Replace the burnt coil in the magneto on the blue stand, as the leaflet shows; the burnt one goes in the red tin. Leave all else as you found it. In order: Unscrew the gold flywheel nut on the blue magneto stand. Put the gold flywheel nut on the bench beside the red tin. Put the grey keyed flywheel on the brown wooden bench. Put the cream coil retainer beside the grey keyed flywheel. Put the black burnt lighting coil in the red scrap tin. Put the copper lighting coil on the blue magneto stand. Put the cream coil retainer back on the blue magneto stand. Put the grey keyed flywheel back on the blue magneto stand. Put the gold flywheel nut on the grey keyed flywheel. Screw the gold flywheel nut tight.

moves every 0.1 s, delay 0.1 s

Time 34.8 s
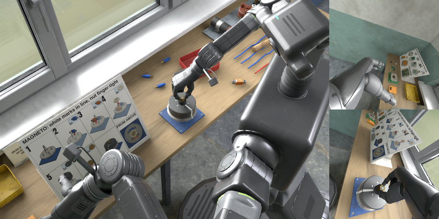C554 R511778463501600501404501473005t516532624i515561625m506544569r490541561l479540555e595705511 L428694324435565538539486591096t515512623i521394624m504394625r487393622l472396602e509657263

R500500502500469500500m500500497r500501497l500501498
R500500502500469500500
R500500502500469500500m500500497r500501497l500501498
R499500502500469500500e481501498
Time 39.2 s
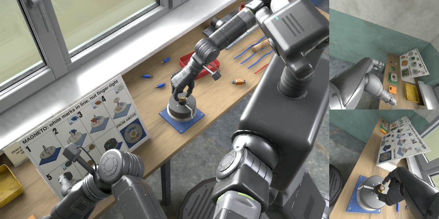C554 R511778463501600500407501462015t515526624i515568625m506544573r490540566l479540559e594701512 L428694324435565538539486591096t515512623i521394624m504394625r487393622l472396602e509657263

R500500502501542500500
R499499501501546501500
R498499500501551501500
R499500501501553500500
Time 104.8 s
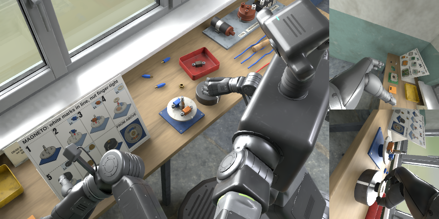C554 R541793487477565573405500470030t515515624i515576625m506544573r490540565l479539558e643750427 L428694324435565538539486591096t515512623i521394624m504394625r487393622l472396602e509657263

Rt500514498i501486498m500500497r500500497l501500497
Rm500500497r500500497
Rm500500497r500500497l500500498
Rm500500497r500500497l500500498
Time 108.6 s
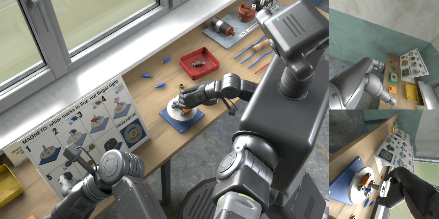C554 R511781462455565561419500441030t515516624i515576625m506545562r490543556l478542551e625760435 L428694324435565538539486591096t515512623i521394624m504394625r487393622l472396602e509657263

R499505501
R500505501
R500505501
R500506501
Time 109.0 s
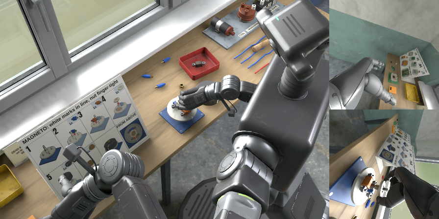C554 R511783462455565561419500441030t515516624i515576625m506545562r490543556l478542551e626760435 L428694324435565538539486591096t515512623i521394624m504394625r487393622l472396602e509657263

R499505501
R500505501
R500505501
R500506501
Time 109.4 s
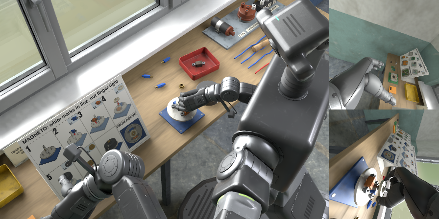C554 R511785462455565561419500441030t515516624i515576625m506545562r490543556l478542551e626759435 L428694324435565538539486591096t515512623i521394624m504394625r487393622l472396602e509657263

R499505501
R499505501e500500498
R500505502e500500497
R500505502e501500498
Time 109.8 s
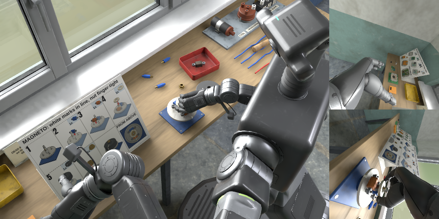C554 R511788462455565561419500441030t515516624i515576625m506545562r490543556l478542551e626759435 L428694324435565538539486591096t515512623i521394624m504394625r487393622l472396602e509657263

R500505501e501499499
R499505501e501499500
R500504501e501500500
R500502501e501500500
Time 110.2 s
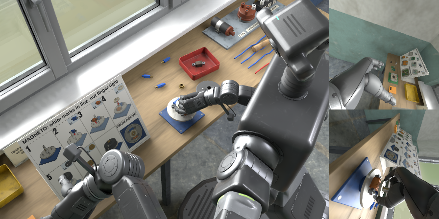C554 R511790462455565561419500441030t515516624i515576625m506545562r490543556l478542551e626759434 L428694324434565538539486591096t515512623i521394624m504394625r487393622l472396602e509657263

Re500500499
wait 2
Rt500507499i501493499
Rt501500500i500499500
Rt500499500i500501500
Rt500499500i500502500
Rt500498500i500502500
Rt500497500i500503500
Rt500492500i500509500m500499504r500498503l501498502
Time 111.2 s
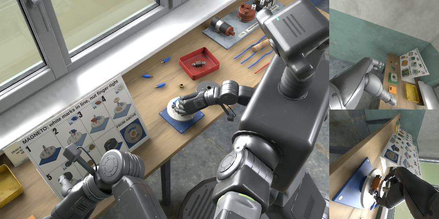C554 R511790462455565561419500441033t515513624i515578625m506545562r490543556l478542551e626759434 L428694324435565538539486591096t515512623i521394624m504394625r487393622l472396602e509657263

Rt500494500m500499506r500497504l500499503
Rm500500507r500498506l501498505
Rm500500506l500500504
Rm500500506l500499502
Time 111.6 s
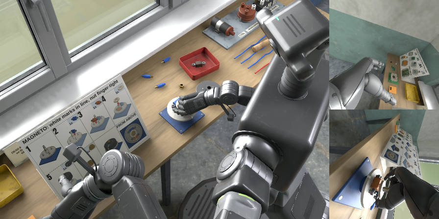C554 R511790462455565561419500441043t515507624i514587626m506544568r490540560l478540554e626759434 L428694324435565538539486591096t515512623i521394624m504394625r487393622l472396602e509657263

Rr500500502l500500502
R499494501r500500502
R499483501r500500502
R500473501r500500502l500500501
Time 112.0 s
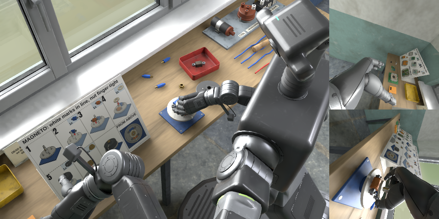C554 R511789462455565561419500441044t515506624i515587625m506544574r490540564l478540557e626759434 L428694324435565538539486591096t515512623i521394624m504394625r487393622l472396602e509657263

R500468501r500500502
R504468506496500498500l501500501e494502511
R512471515491499493500e494500527
R522481525484498487500e497494546
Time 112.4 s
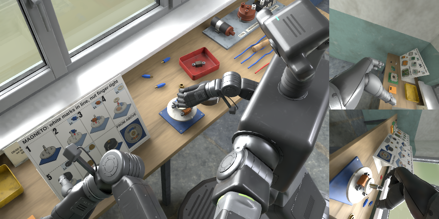C554 R512777462456567560420500441044t515506624i515587625m506544574r490540566l478540559e625760437 L428694324435565538539486591096t515512623i521394624m504394625r487393622l472396602e509657263

R531496535478497482500l500499501e503485559
R537505541474497479500e505479561
R539508543472497477500e503476555
R536512540474498478500e499478544
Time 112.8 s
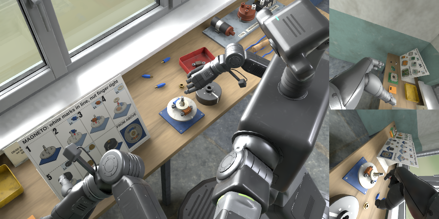C554 R525774474472589535422501437044t515506624i515587625m506544574r490540566l479539560e626754459 L428694324435565538539486591096t515512623i521394624m504394625r487393622l472396602e509657263

R532519537477498480500e496483533
R524524528483498485500
R512523515491499492500
R504518505497500497500
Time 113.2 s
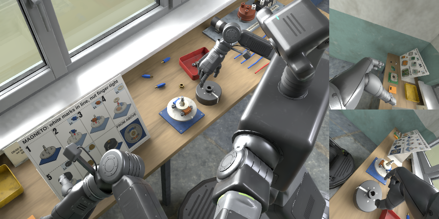C554 R539782487497600503425500434044t515506624i515587625m506544574r490540566l479539560e625747473 L428694324435565538539486591096t515512623i521394624m504394625r487393622l472396602e509657263

hold
R500502501
hold
hold
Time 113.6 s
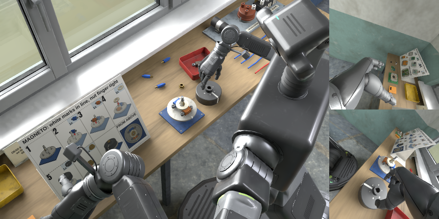C554 R541787488500600500425500434044t515506624i515587625m506544574r490540566l479539560e624748473 L428694324434565538539486591096t515512623i521394624m504394625r487393622l472396602e509657263

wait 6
R498499500
hold
R499500501
hold
R500501501t500503500i500498500
R499505501t500506500i500496500
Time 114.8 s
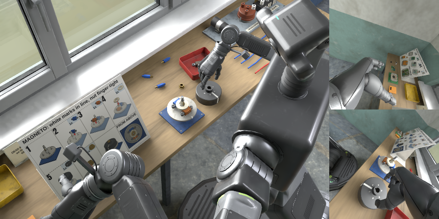C554 R541786488500600500425500434044t515506624i515587625m506544574r490540566l479539560e624748473 L428694324435565538539486591096t515512623i521394624m504394625r487393622l472396602e509657263

R499509501i500496500
R499512501t500505500i500495500
R499514501t500504500i500495500
R499512501i500495500
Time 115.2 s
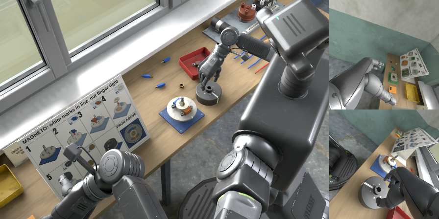C554 R540790488500600500425500434036t515512624i515583625m506544574r490540566l479539560e624748473 L428694324435565538539486591096t515512623i521394624m504394625r487393622l472396602e509657263

R499509501t500503500i500495500
R499508500t500503500i500495500
R499507500t500504500i500494500
Rt500504500i500494500
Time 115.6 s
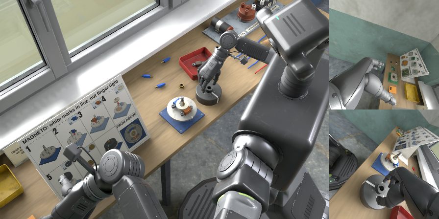C554 R540794488500600500425500434029t515516624i515576626m506544574r490540566l479539560e624749471 L428694324435565538539486591096t515512623i521394624m504394625r487393622l472396602e509657263

Rt500504500i500494500
Rt500504500i500494500
Rt500504500i500494500
Rt500504500i500494500
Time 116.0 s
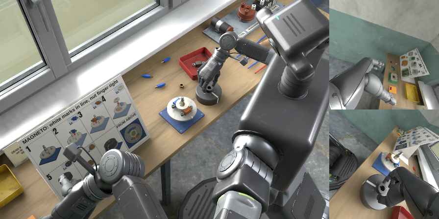C554 R540795488500600500425500434021t515520624i515570626m506544574r490540566l479539560e624749471 L428694324435565538539486591096t515512623i521394624m504394625r487393622l472396602e509657263

Rt500504500i500494500
Rt500504500i500499499
Rt501507499i502489497
Rt503524493i505473490m500500498r500500497l500501498
Rt504539484i508460480m500500497l501500497
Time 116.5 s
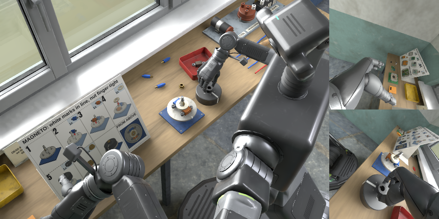C554 R540795488500600500425500434016t515524624i515566626m506544574r490540566l479539560e624749471 L428694324435565538539486591096t515512623i521394624m504394625r487393622l472396602e509657263

Rt505543480i508457475m500500497r500500497l501501497
Ri508457475m500500497r500500497l501501497
R500500501m500500497r500500497
Rm500500497r500500497l500500498
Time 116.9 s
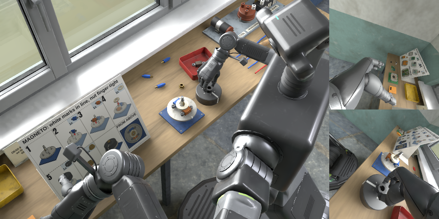C554 R540795488500600500425500434013t515526624i515565625m506544571r490540563l479540556e624749471 L428694324435565538539486591096t515512623i521394624m504394625r487393622l472396602e509657263

Rm500500497r500500497l500500498
hold
Rm500500497r500501497l500501498
hold
R499496501m500500497l500501498
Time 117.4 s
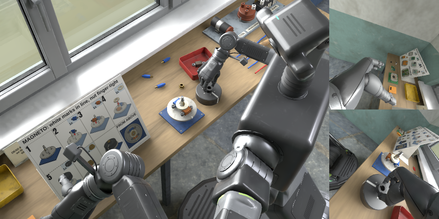C554 R540795488500600500425500434013t515526624i515565625m507544566r490540559l479540553e624749471 L428694324435565538539486591096t515512623i521394624m504394625r487393622l472396602e509657263

R499492501
R499485501m500501498r500501499
R499478501
R499471500
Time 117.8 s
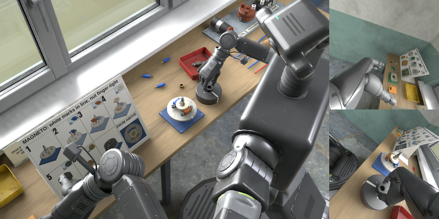C554 R540793488500600500425500434013t515526624i515565625m507544563r490541557l478541551e624749472 L428694325435565538539486591096t515512623i521394624m504394625r487393622l472396602e509657263

R499464500r499501499
R499459500e498494510
R499460500
R498460499
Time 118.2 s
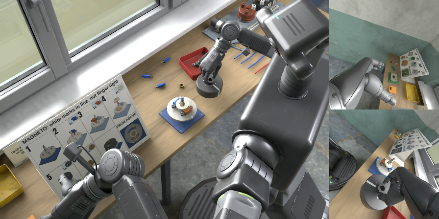C554 R540780488500600501425500434014t515526624i515565625m507545563r490542556l478542551e624746475 L428694325434565538539486591096t515512623i521394624m504394625r487393622l472396602e509657263

R496460498
R489463491
R481468485
R473478478499499500500
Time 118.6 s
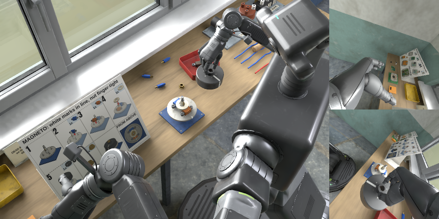C554 R538764487500600501425500434014t515526624i515565625m507545563r489542556l478542551e621743481 L428694325434565538539486591096t515512623i521394624m504394625r487393622l472396602e509657263

R468486473e467508505
R465493470
R464496470
R465498471
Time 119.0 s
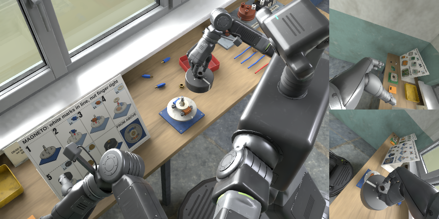C554 R526759476500600500425500434014t515526624i515565625m507545563r489542556l478542551e608746484 L428694325435565538539486591096t515512623i521394624m504394625r487393622l472396602e509657263

R468501472
R476509479
R485517487e490510487
R493518495
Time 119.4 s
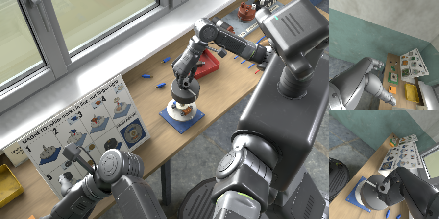C554 R512761465500600500425500434014t515526624i515565625m507545563r489542556l478542551e595749482 L427694324435565538539486591096t515512623i521394624m504394625r487393622l472396602e509657263

R499513498500500500500
R501505501
hold
R500497501
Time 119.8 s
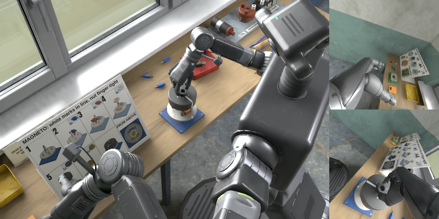C554 R510768463501600500425500434014t515526624i515565625m507545563r489542556l478542551e596752478 L428694325435565538539486591096t515512623i521394624m504394625r487393622l472396602e509657263

hold
hold
hold
hold
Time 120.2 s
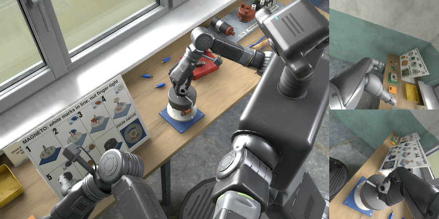C554 R510768463500600500425500434014t515526624i515565625m507545563r489542556l478542551e596752478 L428694324435565538539486591096t515512623i521394624m504394625r487393622l472396602e509657263

hold
hold
R501496500
hold
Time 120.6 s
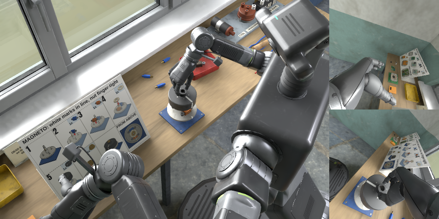C554 R510768463500600500425500434014t515526624i515565625m507545563r489542556l478542551e596752478 L428694324435565538539486591096t515512623i521394624m504394625r487393622l472396602e509657263

hold
hold
R500498501499501500500
R500500501498502499500
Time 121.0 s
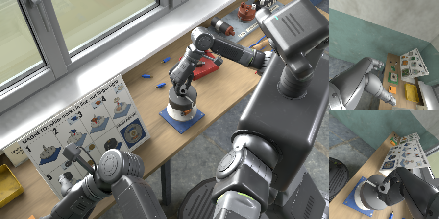C554 R510768463500600500425500434014t515526624i515565625m507545563r489542556l478542551e596752478 L428694324435565538539486591096t515512623i521394624m504394625r487393622l472396602e509657263

R500502500
R500502500
R500502500
R500502501
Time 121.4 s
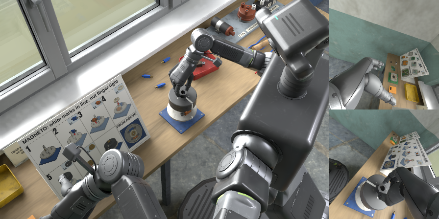C554 R510770463501600498424500435014t515526624i515565625m507545563r489542556l478542551e596752478 L428694324435565538539486591096t515512623i521394624m504394625r487393622l472396602e509657263

R500503500
R500503500
R500502500
R500502501
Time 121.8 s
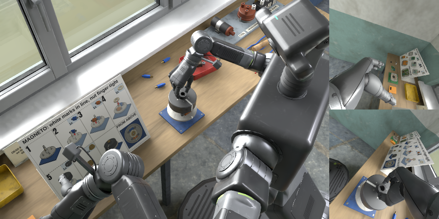C554 R510773463501600498424500435014t515526624i515565625m507545563r489542556l478542551e597752477 L428694324435565538539486591096t515512623i521394624m504394625r487393622l472396602e509657263

R500502501
R501503501
R500503500
R500502500
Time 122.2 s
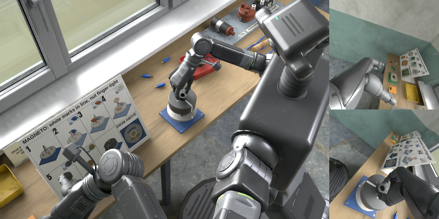C554 R510775463501600498424500435014t515526624i515565625m507545563r489542556l478542551e598753476 L428694324435565538539486591096t515512623i521394624m504394625r487393622l472396602e509657263

R500502500
R500502501
R500503501
R501503500
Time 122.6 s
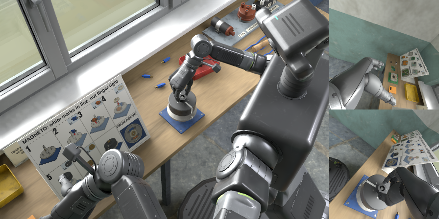C554 R510777463501600498424500435014t515526624i515565625m507545563r489542556l478542551e598753476 L428694324435565538539486591096t515512623i521394624m504394625r487393622l472396602e509657263

R501503500
R500502501
R500502501
R500502501t506542480r500501500
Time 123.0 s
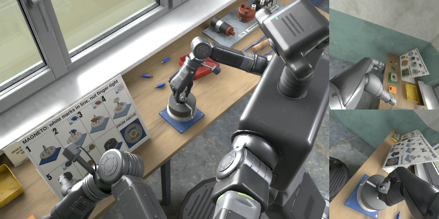C554 R510780463501600498424500435014t515526624i515565625m507545563r489542556l478542551e599754475 L428694324435565538539486591096t515512623i521394624m504394625r487393622l472396602e509657263

R500503501
R500503500
R501501500
R500497501
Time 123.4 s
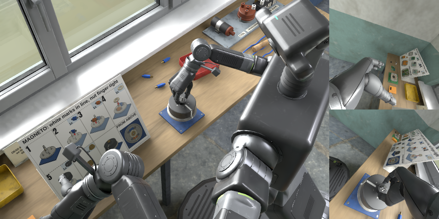C554 R510782463501600498424500435014t515526624i515565625m507545563r490543556l478542551e600754474 L428694324435565538539486591096t515512623i521394624m504394625r487393622l472396602e509657263

R500497501
hold
hold
hold
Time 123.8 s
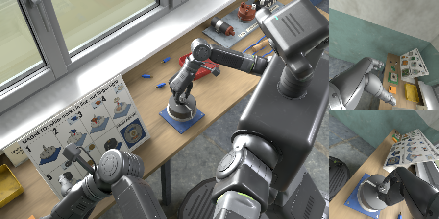C554 R510782463501600498424500435014t515526624i515565625m507545563r490543556l478542551e600754475 L428694324435565538539486591096t515512623i521394624m504394625r487393622l472396602e509657263

hold
R500500500t505537484i508461481
Rt502516496i503483495
R501499500499500500500t500499500i500501500
Ri500501500
Rt500499500i500502500
Rt500499500i500502500
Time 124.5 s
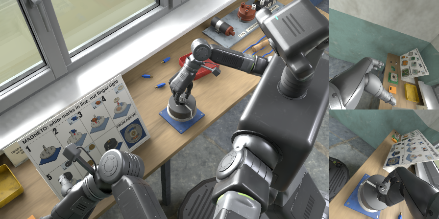C554 R510782463501600498424499435018t515524624i515568626m507545563r490543556l478542551e600754474 L428694324435565538539486591096t515512623i521394624m504394625r487393622l472396602e509657263

R500500501t500496500i500504500m500500501
Rt500491499i500509499m500499505r500500503l500499504
Rt500489500i500512500m500498507r500500504l500499503
Rt500492500i500509500m500498508r501496505l501498506
Rt500497500m500500506r500498505l501499504
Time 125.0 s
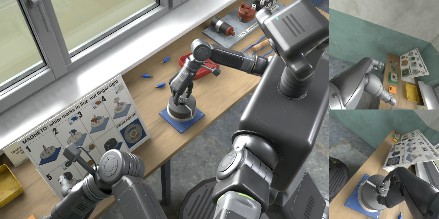C554 R510782463501600498424499435029t515516624i515576625m507544567r490543559l478541554e600754474 L428694324435565538539486591096t515512623i521394624m504394625r487393622l472396602e509657263

Rr500500503l500500503
Rm499501502r500501503l500500502
Rr500500502
R500499501m500500501r500499503
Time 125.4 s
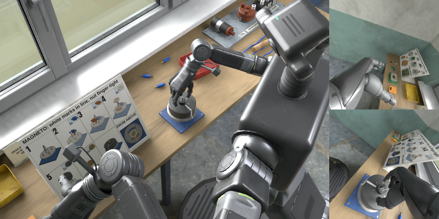C554 R510782463501600498424499435034t515513624i515581626m506544573r490541564l478540558e600754474 L428694324435565538539486591096t515512623i521394624m504394625r487393622l472396602e509657263

R500491501r500499501l501500501
R500482502r500500501
R500476507500497500500
R500476515500493500500
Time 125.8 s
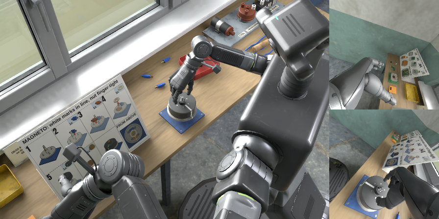C554 R510777463501600498424499435034t515513624i515581626m506544574r490540566l479539559e599753476 L428694324435565538539486591096t515512623i521394624m504394625r487393622l472396602e509657263

R500489529500486500500
R501506542500480500500
R501516549500476501500
R501518549500475501500
